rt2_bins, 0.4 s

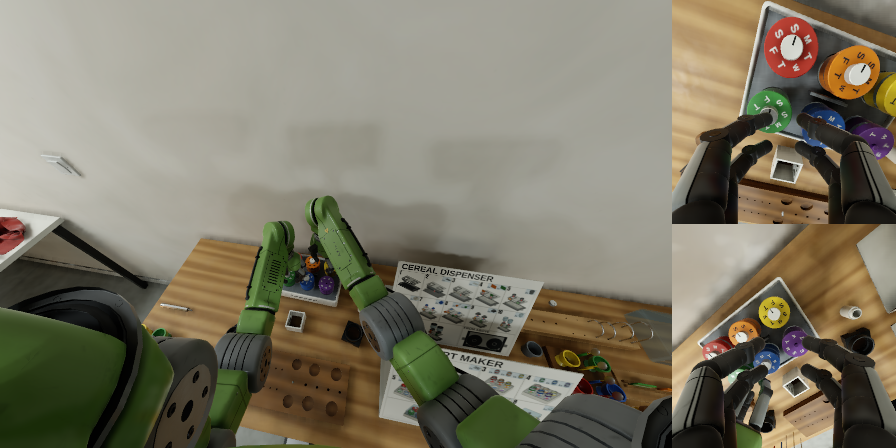R 498 112 195, 0 0 -100, -60 -80 0, 40, tips 18 -28 147, 18 28 147, -18 28 147, -18 -28 147. L 459 237 121, 0 1 -100, 24 -97 -1, 26, tips 18 21 147, 18 -20 146, -18 -21 146, -18 21 146. Base. Camera 107 14 878, 63 10 -77, 16 -99 0

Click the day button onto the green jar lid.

0 111 96 162 128 128 101 173 128 128 128 128 128 128 128 128 128 128 128 128 127 125 149 128 128 147 195 128 128 128 128 127 128 128 128 128 128 128 128 128 128 128
